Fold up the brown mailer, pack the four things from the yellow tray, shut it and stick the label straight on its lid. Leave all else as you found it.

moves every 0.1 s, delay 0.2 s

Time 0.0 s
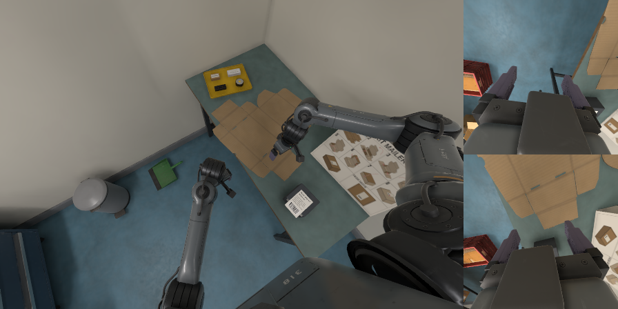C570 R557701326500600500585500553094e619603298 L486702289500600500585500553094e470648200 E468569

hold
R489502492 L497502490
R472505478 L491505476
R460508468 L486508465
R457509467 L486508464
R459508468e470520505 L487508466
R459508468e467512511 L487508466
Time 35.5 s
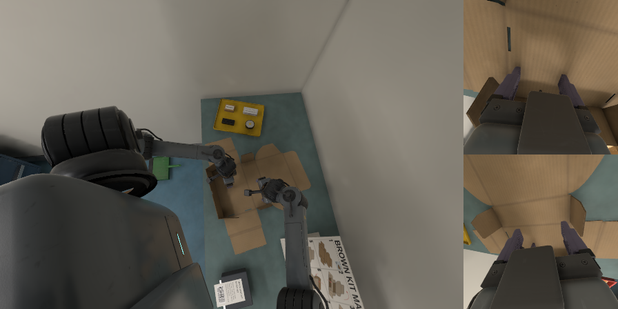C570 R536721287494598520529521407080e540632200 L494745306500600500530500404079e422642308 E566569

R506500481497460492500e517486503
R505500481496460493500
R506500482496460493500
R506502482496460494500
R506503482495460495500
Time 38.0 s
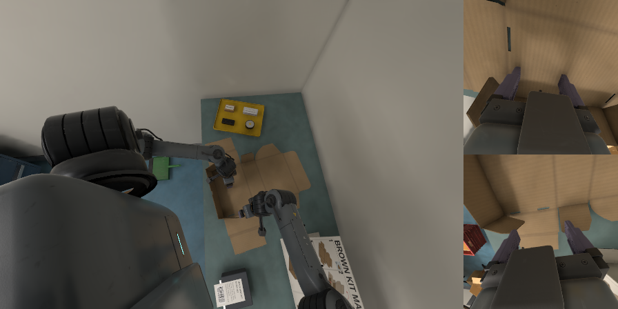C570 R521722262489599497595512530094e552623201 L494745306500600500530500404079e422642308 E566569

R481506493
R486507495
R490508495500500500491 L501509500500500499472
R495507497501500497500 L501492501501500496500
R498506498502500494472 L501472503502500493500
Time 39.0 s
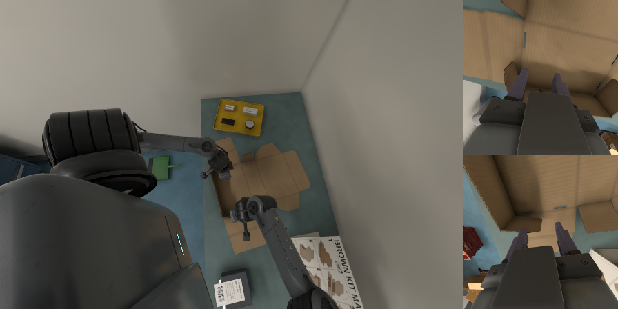C570 R510726258496600498595504530056e547628199 L493727310512599504530500404051e410635312 E566569

R503503501 L488502539502500493500
L497523527
R503503501500501499500 L507539511
L512546503500500499500
L511543502500500499478
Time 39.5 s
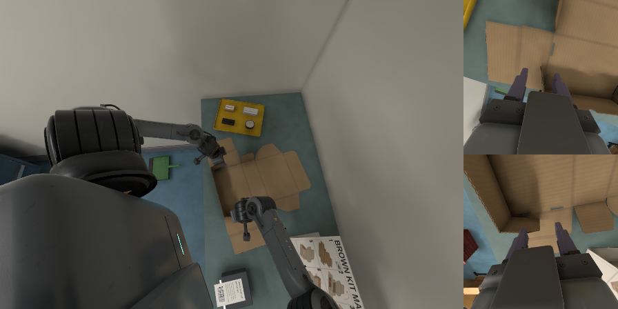C570 R512727259499600500595501530057e547628199 L488729327523597507530500405051e402624319 E566569

L509526496
L508508490500500500468
L505501490
L505500492500500500460
L504500496500500500461
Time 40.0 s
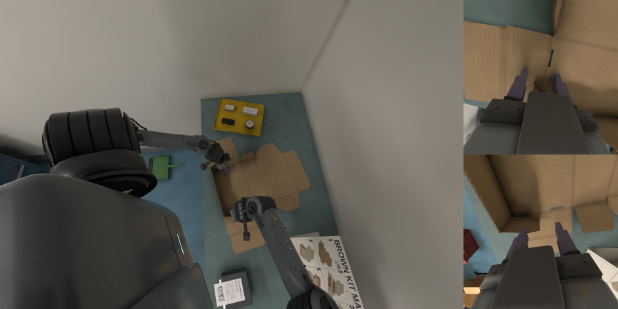C570 R512727259499600500595501530057e546628200 L493743324524597507530499404046e411634314 E566569

L503501496500500500500
hold
hold
L501505496
L501508496
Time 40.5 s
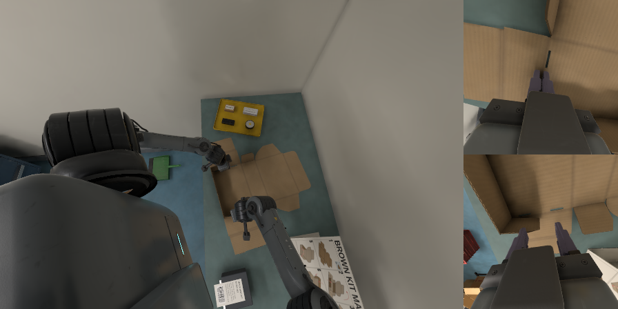C570 R512727259499600500596501530057e546628199 L494743324523597508530501405006e412635313 E566569

hold
hold
R503492497 L501506497
R503483497 L500503499499501500534
R501486499
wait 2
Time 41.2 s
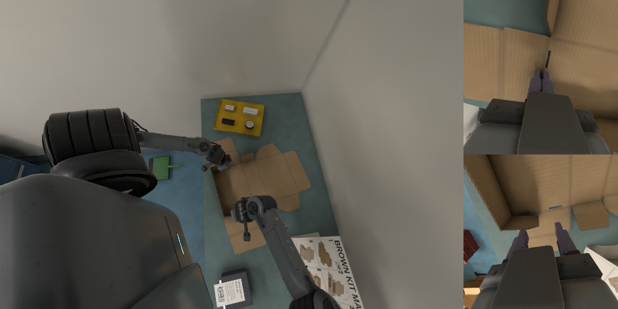C570 R512723259500600500596500529056e548627199 L494743324523597508530501404006e411634313 E566569

hold
L500500500
hold
hold
R502499500501502500524 L502498499499500500540
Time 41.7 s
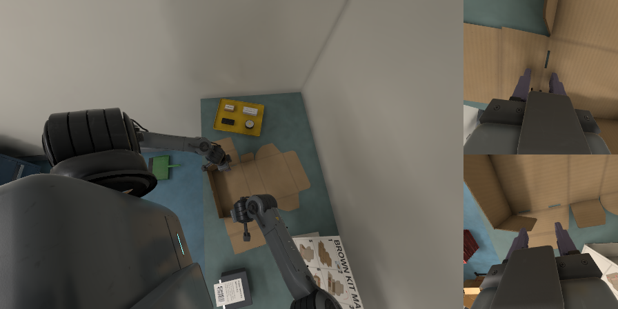C570 R512722259500600500596500529056e548627199 L494743324523597508529501404040e412635313 E566569

R507494501504512502500 L511488494498500504500
R513488502507523503500e514501475 L520478485497500508500
R519488501508528504500e515501469 L518482471497500510500
R520491502508529506500e513503466 L505494459497500511500
R519494501508529508500e509505465 L493507455497500510500
